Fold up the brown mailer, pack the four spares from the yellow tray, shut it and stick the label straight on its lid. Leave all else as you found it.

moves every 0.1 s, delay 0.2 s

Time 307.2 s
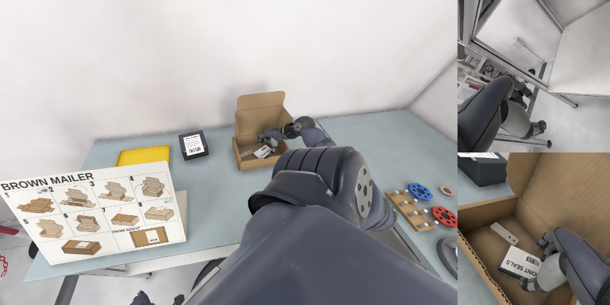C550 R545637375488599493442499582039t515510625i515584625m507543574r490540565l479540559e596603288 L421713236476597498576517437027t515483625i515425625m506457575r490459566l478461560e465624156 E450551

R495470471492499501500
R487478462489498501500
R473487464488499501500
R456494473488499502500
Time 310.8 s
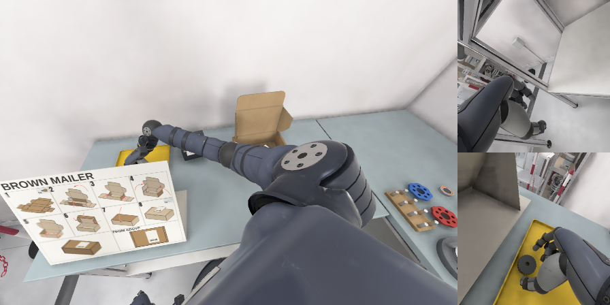C550 R410647337505596471401501483037t515511624i515582625m507543574r490540566l478539560e505604334 L421713236476597498576517437027t515483625i515425625m506457575r490459566l478461560e465624156 E450551

R501503499
hold
R500502500
Rt500504500i500496500
Rt500512500i500488500
hold
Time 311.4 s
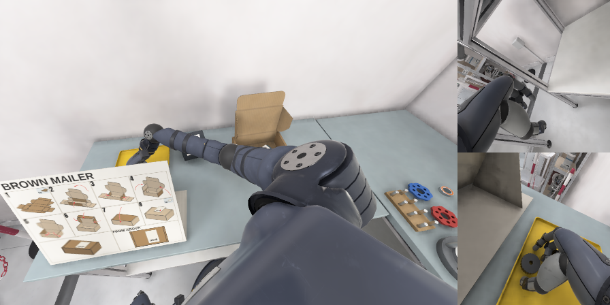C550 R409647337505596471401500483035t515512624i515581625m507543574r490540566l478539560e505605333 L421713236476597498576517437027t515483625i515425625m506457575r490459566l478461560e464624157 E450551

Rt500511500i500488500
Rt499510500i500495500
Rt499502499
Rt500510497i501489497m500500497r500500498l501500498
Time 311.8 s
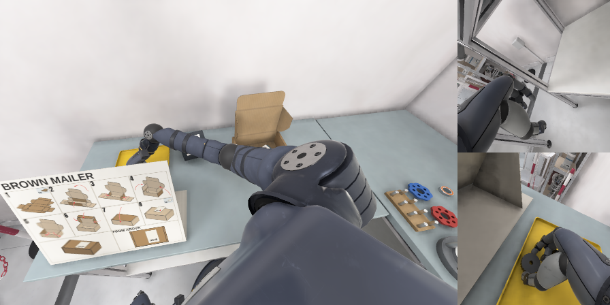C550 R409647337505596471401500483022t516520625i515572626m507543574r490540566l478539560e505605333 L421713236476597498576517437027t515483625i515425625m506457575r490459566l478461560e464624157 E450551

Rt501517495i503480494r500500497
Rt502520495i503479494m500500497l501500497
Rt502521495i503479494m500500497r500500497
Rm500500497r500500497l501500498
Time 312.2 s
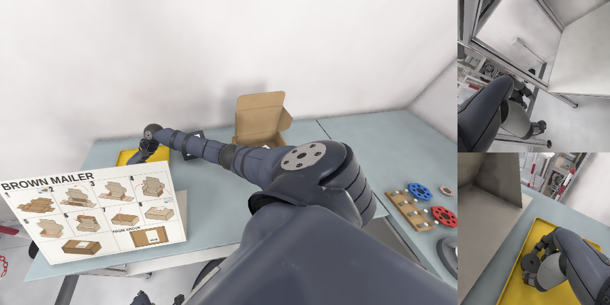C550 R409648337505596471401500483021t516521624i516570625m507543571r490540563l479539557e505605333 L421713236476597498576517437027t515483625i515425625m506457575r490459566l478461560e465624157 E450551

R501501500500499500500m500500497l501500498
Rm500500497r500500497l500500498
R501500500
R501497500i502479494m500500497r500501497l500500498
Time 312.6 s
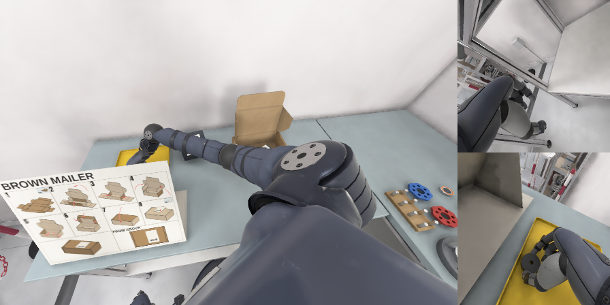C550 R410648337505596471402500482021t516521624i516570625m507544567r490540560l479539554e505605333 L421713236476597498576517437027t515483625i515425625m506457575r490459566l478461560e465624157 E450551

R502487500t501518496i501482495m500500497l500501498
R502478501t501511498i501489498m500500497r500501498l500501498
R503476501t501509499i501491499m500501498r500501498
R503479500l500501499
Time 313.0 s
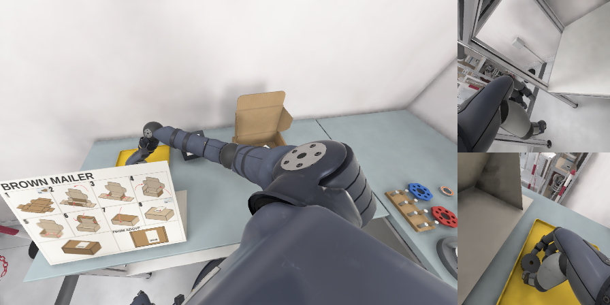C550 R410642337505596471402500482021t516521624i515570625m507544564r490541558l479540552e506604334 L421713236476597498576517437027t515483625i515425625m506457575r490459566l478461560e465624156 E450551

R501487500i501490498m500501499r500501499l500501499
R500495501r499501499
hold
hold
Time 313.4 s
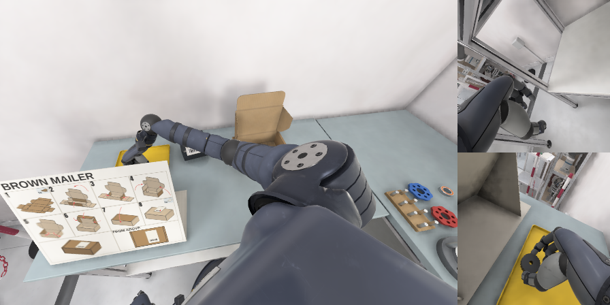C550 R411637338506596471402500482022t516520624i515570625m507545563r490542556l478541551e507603336 L421713236476597498576517437027t515483625i515425625m506457575r490459566l478461560e465624156 E450551

hold
R510496502499506499500
R522492505497513498500
R539486509496521497500
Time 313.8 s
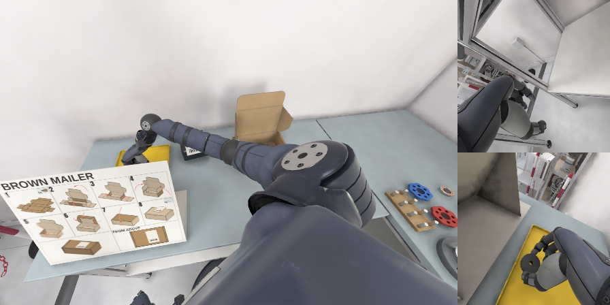C550 R414635338505595470401501489022t516520624i515570625m507545563r490542556l478541551e509603336 L421713236476597498576517437027t515483625i515425625m506457575r490459566l478461560e465624157 E450551

R552482512494528495500t500513497i501489497r500501500
R558480514493531494500t501515497i502487497
R559480513493531494500t501517496i502484496
R560483510494528494500t501518496i502482495
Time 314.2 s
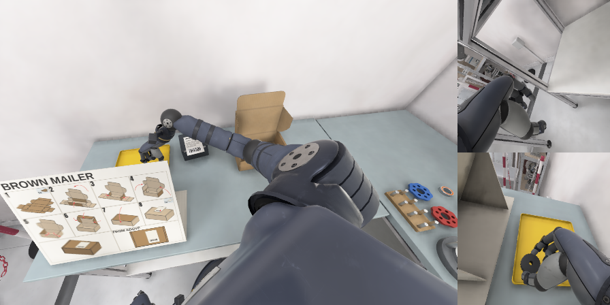C550 R436627343496592461405509531022t516521624i515570625m507545563r490543556l478541551e532606339 L421713236476597498576517437027t515483625i515425625m506457575r490459566l478461560e464624156 E450551

R562487508495524495500t501520495i502480494
R564492505496518496500t501521495i503479494
R566496502496514496500e566478487
R563498500497513496500e562481479
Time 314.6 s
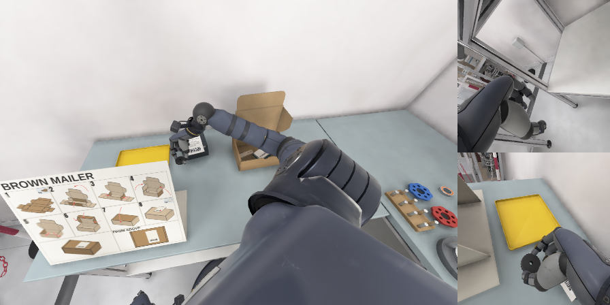C550 R460622346488590458420516557021t516521624i514570625m507545563r490543556l478541551e561600338 L421713236476597498576517437027t515483625i515425625m506457575r490459566l478461560e465624156 E450551

R560498500497512497500e551493467
R561498501497511497500e544502457
R564499502498511497500e540504450
R565500506501509498500e534505446
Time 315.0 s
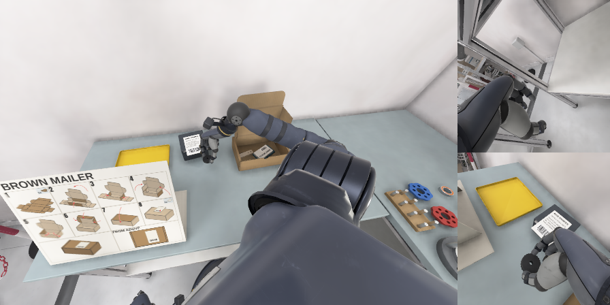C550 R491621346483589458435522572021t516521624i515570625m507545563r490543556l478541551e585596324 L421713236476597498576517437027t515483625i515425625m506457575r490459566l478461560e465624156 E450551

R565500510503507499500e526505445
R564501513505505499500
R563501514506505499500
R562502514506505500500
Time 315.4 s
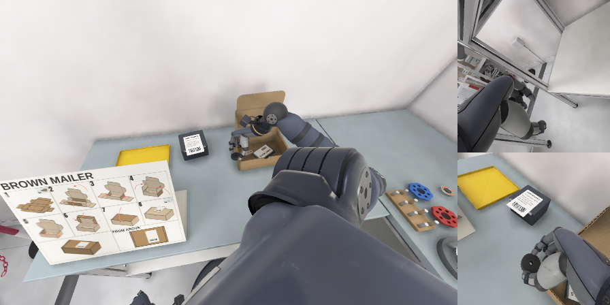C550 R519620351479591465443518580021t516521624i515570625m507545563r490543556l478541551e597598299 L421713236476597498576517437027t515483625i515425625m506457575r490459566l478461560e464624156 E450551

R560503515506504500500
R547508522507505500500
R530514530509505501500
R514520534509505501500t501519496i503481495
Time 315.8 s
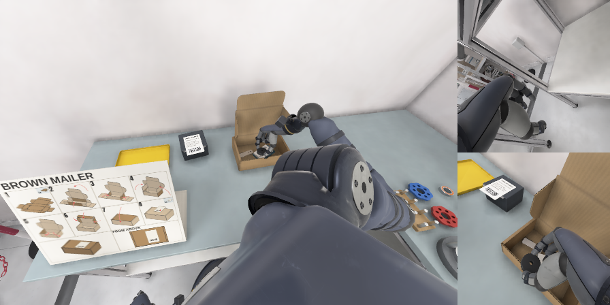C550 R539622359476594475449510585021t516521624i515570625m507545563r490543556l478541551e600599284 L421713236476597498576517437027t515483625i515425625m506457575r490459566l478461560e464624157 E450551

R503525533508504501500t501520495i503480494
R499531524505503501500t501521495i503479494
R498536512
R499530504
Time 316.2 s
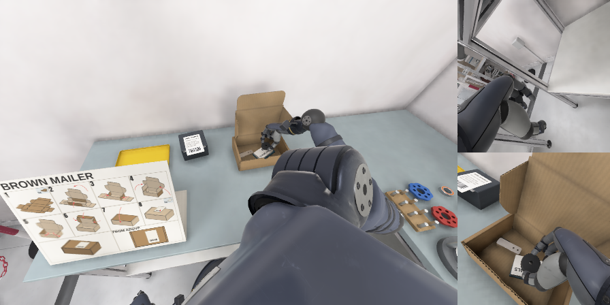C550 R543635373473595487454499589021t515521624i514570625m507545563r490543556l478541551e596604285 L421713236476597498576517437027t515483625i515425625m506457575r490459566l478461560e465624156 E450551

R500519501
R500510500t501519496i503481495
Rt500513498i502487497
R499501500501500499500t500509498i502491498
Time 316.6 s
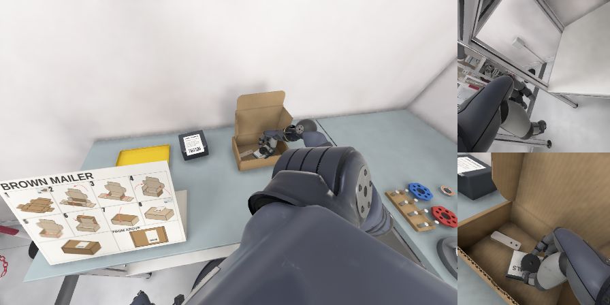C550 R543642374473595487454499589021t515521624i514570625m507545563r490543556l478541551e593607285 L421713236476597498576517437027t515483625i515425625m506457575r490459566l478461560e465624156 E450551

hold
R500501500500500500500t500511498i502490498
Rt500510498i501491498
Rt500508499i501492499
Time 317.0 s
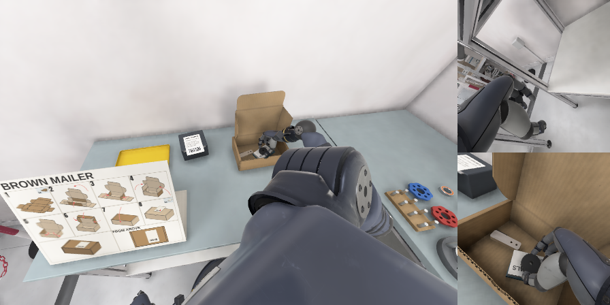C550 R543642374474596488454499589022t515520624i515570625m507545563r490543556l478541551e593607285 L421713236476597498576517437027t515483625i515425625m506457575r490459566l478461560e465624156 E450551

Rt500503500i500497500
Rt500499500i500501500
Rt500498500i500502500
Rt500497500i500503500
Rt500496500i500504500
Rt500496500i500505500m500499504r500499502l500499501
Ri500504500m500498507r500498506l501498505
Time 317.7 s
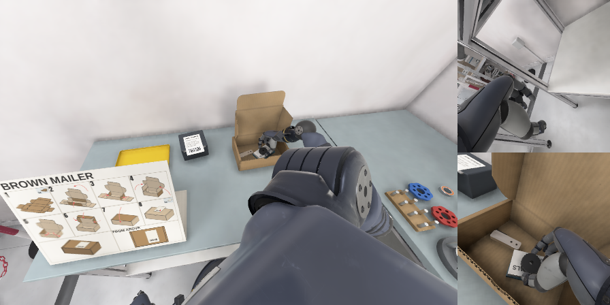C550 R543642374474596488454499589027t515517624i515574626m507545563r490543556l478541551e593607284 L421713236476597498576517437027t515483625i515425625m506457575r490459566l478461560e465624156 E450551

Rt500499500m500499509r500499505l500499504
Rr500499503
Rt500501500i500501500m500501504r500500502l500500502
Rr500500502
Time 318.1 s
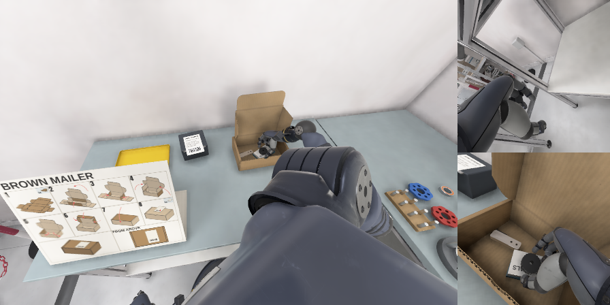C550 R543642374474596488454499589031t515514624i515578626m507543572r490541561l478540555e593607284 L421713236476597498576517437027t515483625i515425625m506457575r490459566l478461560e465624156 E450551

R500499499m500500502r500500502
R500496500r500500502l501500502
R500492500r500500502
R500481498r500500502
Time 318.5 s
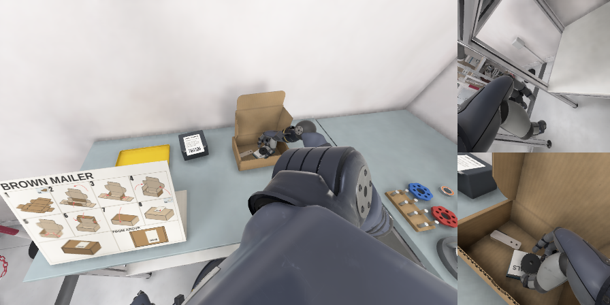C550 R543641374474596488454499589031t515515624i515578626m507543574r490541564l478540558e593607284 L421713236476597498576517437027t515483625i515425625m506457575r490459566l478461560e465624156 E450551

R501470496l500500501
R500466489498499500500r500499501
R498467480496498500500
R492471471493496499500
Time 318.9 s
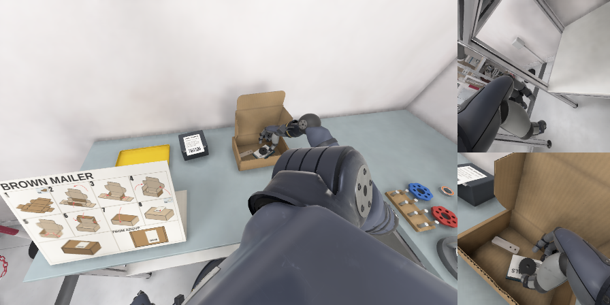C550 R543630371474596487454500589031t515515624i515578626m507543574r490541565l478540559e596603285 L421713236476597498576517437027t515483625i515425625m506457575r490459566l478461560e465624156 E450551

R483476465490493499500
R467483471491491501500
R451488482493491503500
R440491489494491504500
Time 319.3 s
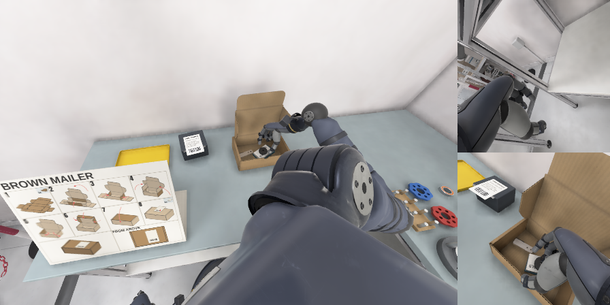C550 R535619358476594474446509583031t515515624i515578626m507543574r490540566l478540559e599599287 L421713236476597498576517437027t515483625i515425625m506457575r490459566l478461560e464624157 E450551

R437491493495491504500
R436491493495490505500
R436491493495490505500
R438491493496491505500
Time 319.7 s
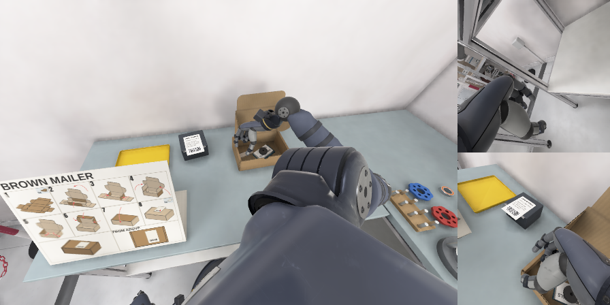C550 R504615352475589461432513572031t515515624i515578626m507543574r490540566l478540559e595598307 L421713236476597498576517437027t515483625i515425625m506457575r490459566l478461560e465624156 E450551

R442492494496492504500
R459494496497495503500
R478496498499498503500
R491498499499499502500
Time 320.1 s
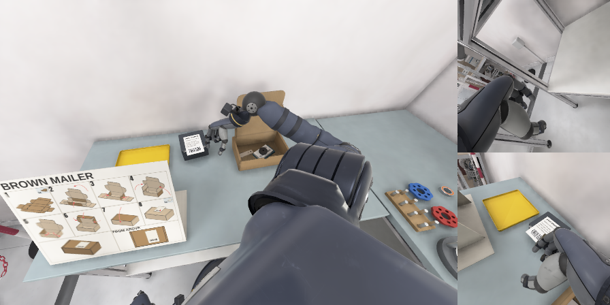C550 R484612349477586454424514564031t515515624i515578626m507543574r490540566l478540559e585592327 L421713236476597498576517437027t515483625i515425625m506457575r490459566l478461560e465624156 E450551

hold
R499500500
hold
hold
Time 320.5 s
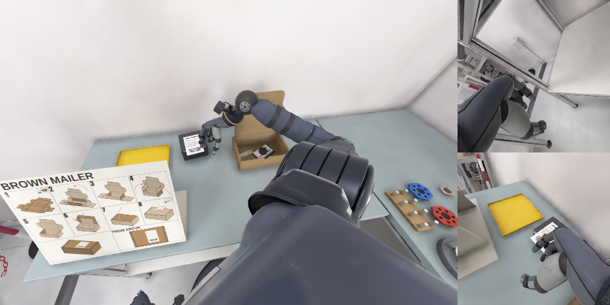C550 R481611349476585453424513563031t515515624i515578626m507543574r490540566l478540559e583592329 L421713236476597498576517437027t515483625i515425625m506457575r490459566l478461560e464624156 E450551

B494500504
B483500511
B470500516
B459500517
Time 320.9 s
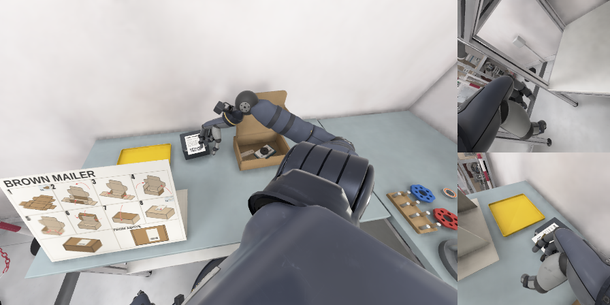C550 R482612349476585453424513563031t515515624i515578626m507543574r490540566l478540559e584592328 L422713235476597497576517437027t515483625i515425625m506457575r490459566l478461560e464624157 E450551

B450500522
R502499499 L501499499 B443500528
B439500532
B439500535
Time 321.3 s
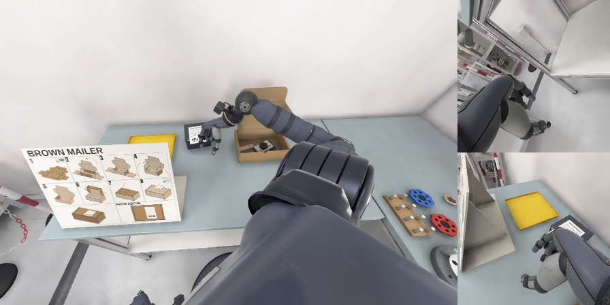C550 R481612349476585453424513563031t515515624i515578626m507543574r490540566l478540559e584592329 L421713236476597498576517437027t515483625i515425625m506457575r490459566l478461560e465624156 E450551

B442500535
L500500500 B449500533
B458501528
R498501502500500500500 B468501521
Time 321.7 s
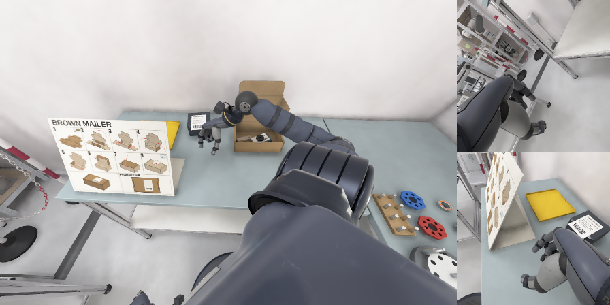C550 R481611350475585454424513563031t515515624i515578626m507543574r490540566l478540559e583592330 L421713236476597498576518437027t515483625i515425625m506457575r490459566l478461560e464624157 E450551

B481501514
R499501502 B493501505
B499501496
L499501502 B500502486
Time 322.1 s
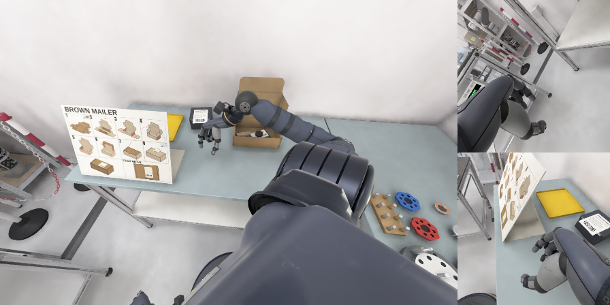C550 R481611350475585454424512563031t515515624i515578626m507543574r490540566l478540559e583593329 L421713236476597498576518437027t515483625i515425625m506457575r490459566l478461560e464624157 E450551

B499502476
B498502466
R502499499 B497502457
R501500500 B496502449
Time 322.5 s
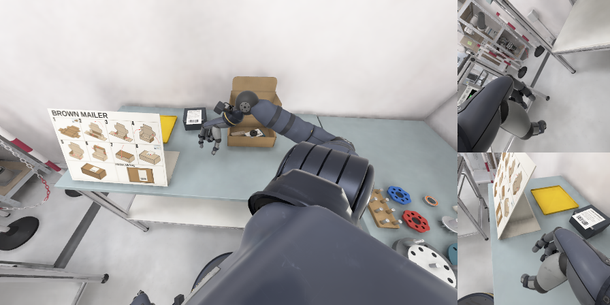C550 R481611349475585454424513563031t515515624i515578626m507543574r490540566l478540559e581592330 L421713236476597498576517437027t515483625i515425625m506457575r490459566l478461560e465624156 E450551

L500500501 B495502442
R501500500500501500500 B494502436
B494502431
B494502427
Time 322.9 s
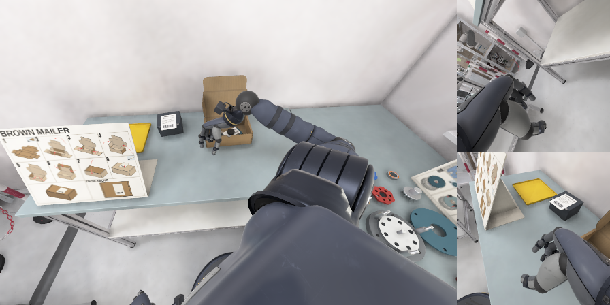C550 R482612349475585454424513564031t515515624i515578626m507543574r490540566l478540559e581593330 L421713236476597498576517437027t515483625i515425625m506457575r490459566l478461560e466624155 E450551

B494502424
B494502423
B494502422
B495502423
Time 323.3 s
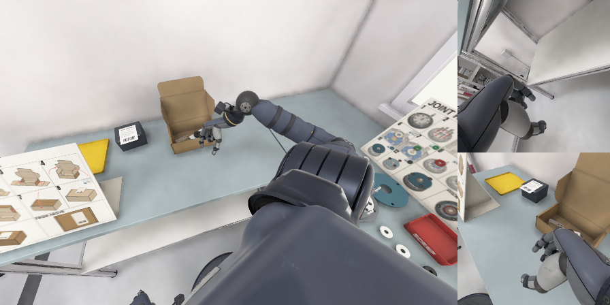C550 R482612349475585454424513564031t515515624i515578626m507543574r490540566l478540559e580593331 L421713236476597498576517437027t515483625i515425625m506457575r490459566l478461560e467624155 E450551

B495502425
B495502428
B495502432
B496502438
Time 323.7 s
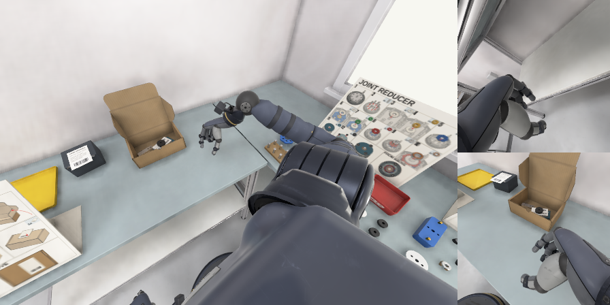C550 R482612349475585454424513564031t515515624i515578626m507543574r490540566l478540559e581593330 L421713236476597498576517437027t515483625i515425625m506457575r490459566l478461560e466624155 E450551

B496502445
B497502451
B498502459
R499500500 B498502468
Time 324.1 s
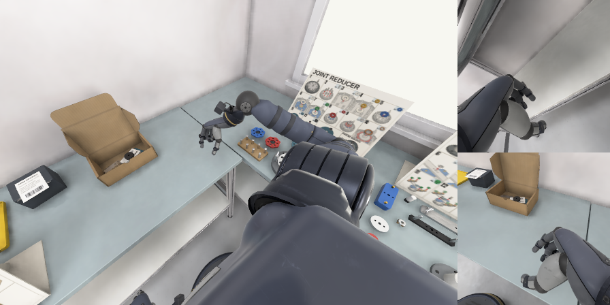C550 R482612349475585454424513564031t515515624i515578626m507543574r490540566l478540559e584593328 L421713236476597498576517437027t515483625i515425625m506457575r490459566l478461560e464624157 E450551

B499502477
R499500499 L500500499 B500502487
R498500499500499500500
hold
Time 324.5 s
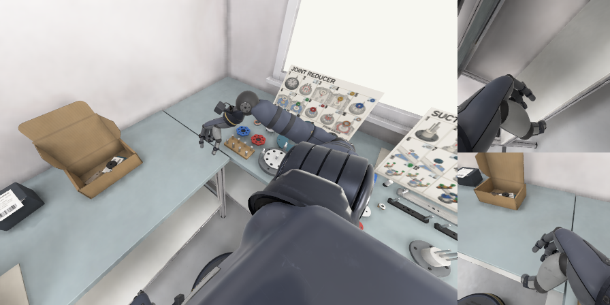C550 R481612349475585454424513564031t515515624i515578626m507543574r490540566l478540559e583593328 L421713236476597498576517437027t515483625i515425625m506457575r490459566l478461560e465624156 E450551

hold
hold
hold
B500500500 E505500
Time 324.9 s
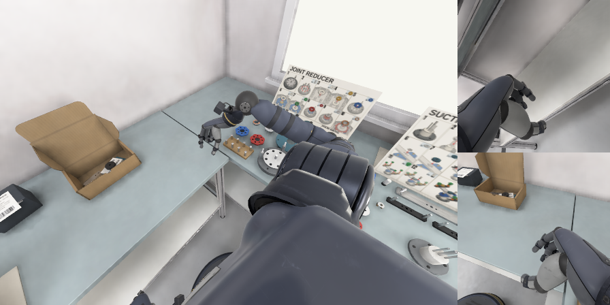C550 R481612349475585453424513563031t515515624i515578626m507543574r490540566l478540559e583593329 L421713236476597498576517437027t515483625i515425625m506457575r490459566l478461560e465624156 E450551

E525499
E556498
E589497
E615496
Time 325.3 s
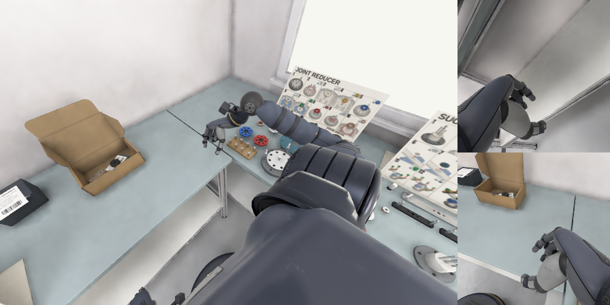C550 R493612351471585456430513570031t515515624i515578626m507543574r490540566l478540559e592593320 L422713244476597500569517430027t515483625i515425625m506457575r490459566l478461560e458624160 E455550

E629496
E627496
E610497
E580498
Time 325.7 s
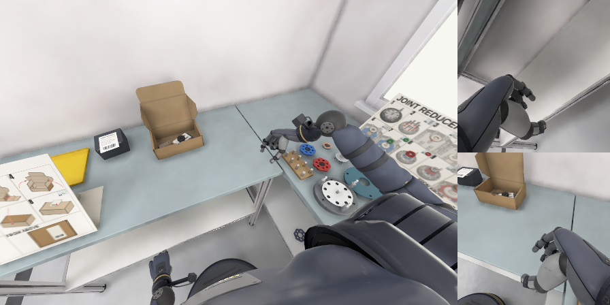C549 R553612339453585476475513596031t515515624i515578626m507543574r490540566l478540559e624593262 L439713282479597512525517405027t515483625i515425625m506457575r490459566l478461560e428625192 E485549

hold
hold
hold
hold
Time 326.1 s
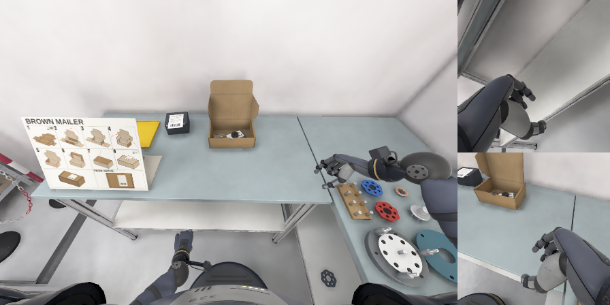C549 R581612320448585490502513599031t515515624i515578626m507543574r490540566l478540559e628593228 L455714297483597517498517402027t515483625i515425625m506457575r490459566l478461560e419625213 E501549

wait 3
Rt500499500i500501500
Rt500495501i501507501m499500508r500499503l501499501
Rt500486501i503516501m498508528r500498518l501497511
Rt500478500i505522500m497535546r498518546l500505534
Rt500478498i505520498m498557541r494555552l496534547
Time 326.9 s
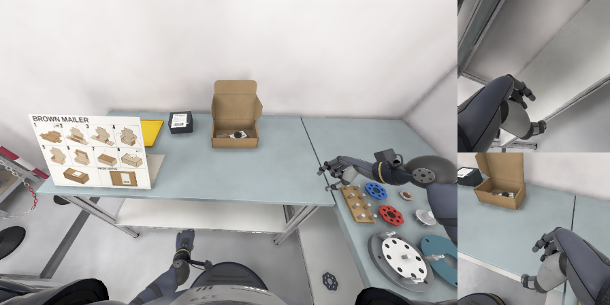C549 R581612320448585490502513599040t515510625i516586627m506543585r490538571l479538562e628593227 L455714297483597517498517402027t515483625i515425625m506457575r490459566l478461560e419625213 E501549

Rm499547523r498560537l491563533
Rm501528504r500545511
Rm500514499r502520499l498531496
Rr501511498l500512494
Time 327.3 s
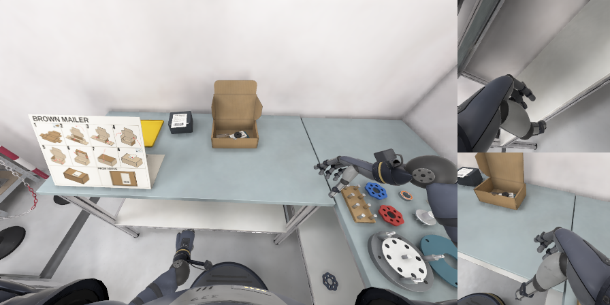C549 R581612320448585490502513599096t515489623i521604625m504596626r486591624l473583610e628593227 L455714297483597517498517402027t515483625i515425625m506457575r490459566l478461560e419625213 E501549

R497500503t500506501i500494500m500492500r500497499l501490503 L500496501
R489500510501499499500t500511501i500488500m500487500r500490499l500490504 L500486502501501499500
R479501520503498497500t500515501i500488500m500487500l500488503 L499472505502503499500
R467502532504498496500t500513500i500489500m500488500r500489500l500490500e497505541 L497456509504505498500
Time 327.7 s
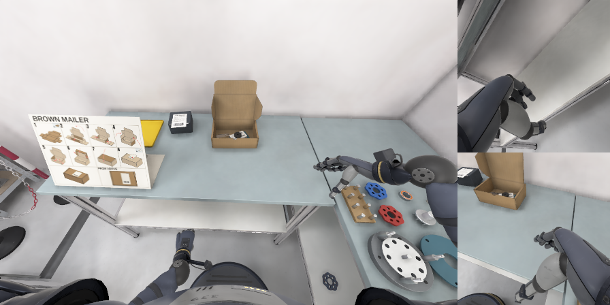C549 R580612321448585490502512599093t515491624i521600626m504599625r488600622l473593608e629593230 L455712297484597518498518402027t515483625i515425625m506457575r490459566l478461560e418624213 E501549

R459502540505498495500t500512500i500487500m500488500r500488500e485517554 L497445510505505497500
R454502544505498495500t500512500i500487500m500488500r500488500 L497439509506505497500
R452502545506497495500t500512500i500489500m500495500r500489500 L498437508507505497500e468480498
R452502546506497495500t500504500i500495500m500495500r500495500l500499500 L498436507508505496500e469479500
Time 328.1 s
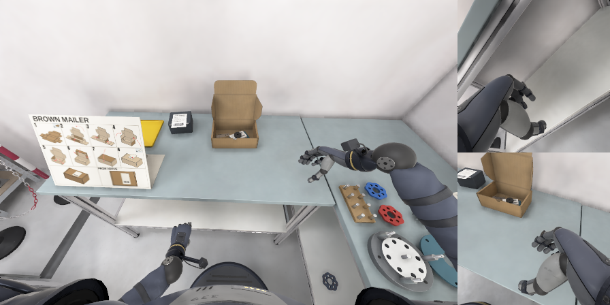C549 R562613338455589494498506600057t515510624i521581625m504581625r488583622l473579609e623598252 L454688302489596526491525404027t515483625i515425625m506457575r490459566l478461560e406617210 E501549

R452502546506497494500t500503500m500496500r500496500l500499500 L498437509508505495500e472479501
R452503545506497494500t500499500i500499500m500499500 L497440516510505495500e475481506
R452505544506499494500t500507499i500496500m500499500 L497443524511505494500e476484514
R452508543504501494500t500501500i501500500 L497447533511505492500e478488521
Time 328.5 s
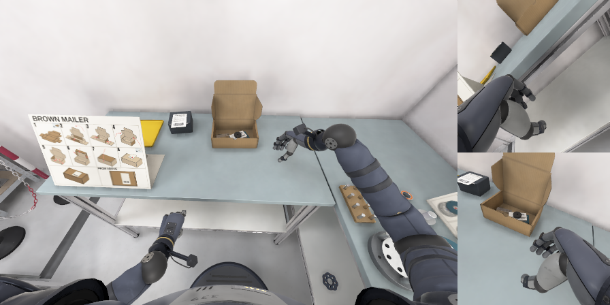C549 R544614356462592499494499600046t515515624i521576625m504577625r488577622l473578609e605604276 L454663306497593537486536408027t515483625i515425625m506457575r490459566l478461560e393608211 E501549

R452510543503503494500t500508499i500496500m500497500 L496452540510505492500e480491529
R452513542503504494500t500499500i500502500m500499500 L496457545506504494500e481492540
R454514539503504494500 L496461547503503495500e483491546
R459512535503504494500 L496467544501503495500e486490544
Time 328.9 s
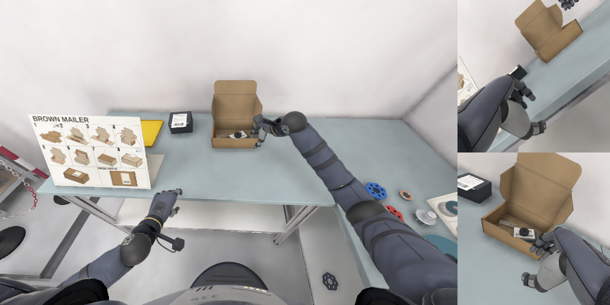C549 R524618376471596504495494600039t515520624i521573625m504575625r488576622l473578609e584603293 L453640321510586550484551415027t515483625i515425625m506457575r490459566l478461560e384604225 E501549

R467509528503504495500 L496475535500502496500e490491535
R481505516 L498485520e495494520
R492502505501501499500 L500494508
R499501500 L501498501
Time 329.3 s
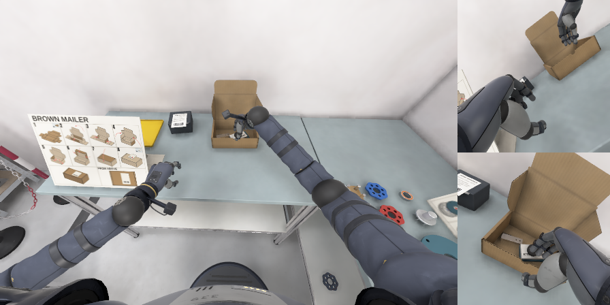C549 R508623389479597508500492600043t515518624i521576625m504576625r488576622l473578609e568599301 L451627339517585550484553416027t515483625i515425625m506457575r490459566l478461560e380600240 E501549

hold
hold
hold
Li500499500
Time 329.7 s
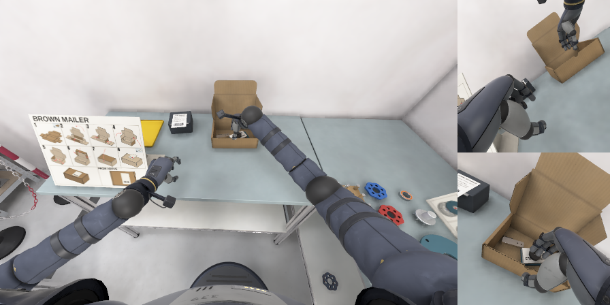C549 R507623391479597509500491600043t515518624i521576625m504576625r488576622l473578609e567599301 L451626340517585551484553417027t515483625i515425625m506457575r490459566l478461560e379600241 E501549

Lt500504500i501494501m499499505r500501502
Lt500514501i501487502m499496524r500504515l502503508
R500500500 Lt500524500i504476500m498472545r497485544l501497531
Lt500525498i506476498m498448543r496448553l496469547
